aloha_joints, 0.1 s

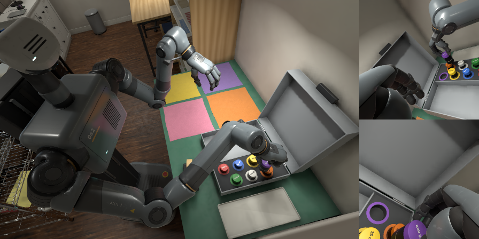R joints 54 12 -39 74 17 -80 39, 703 -7 918, 1 -7 -100, 99 13 0, 33, tips 17 22 124, 26 71 125, 6 71 124, -13 42 57. L joints 19 17 16 144 41 -115 0, 462 257 1059, 16 -7 -98, -89 41 -17, 48, tips 16 -15 123, 26 -79 125, 6 -80 125, -15 -79 121. Torso joints 620. Base. Camera 495 -309 1599, -18 57 -80, 98 13 -13
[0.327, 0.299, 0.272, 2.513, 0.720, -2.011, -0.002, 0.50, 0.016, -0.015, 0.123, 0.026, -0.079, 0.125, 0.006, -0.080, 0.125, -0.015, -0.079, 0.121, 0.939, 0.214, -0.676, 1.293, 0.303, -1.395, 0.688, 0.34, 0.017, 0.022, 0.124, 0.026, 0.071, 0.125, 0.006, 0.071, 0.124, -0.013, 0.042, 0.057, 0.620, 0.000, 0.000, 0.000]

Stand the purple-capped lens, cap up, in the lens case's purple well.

[0.324, 0.298, 0.273, 2.513, 0.721, -2.009, -0.004, 0.50, 0.016, -0.015, 0.123, 0.026, -0.079, 0.125, 0.006, -0.079, 0.125, -0.015, -0.079, 0.121, 1.069, 0.191, -0.791, 1.131, 0.406, -1.296, 0.743, 0.19, 0.018, 0.034, 0.122, 0.025, 0.064, 0.124, 0.006, 0.065, 0.123, -0.013, 0.042, 0.057, 0.621, 0.000, 0.000, 0.000]
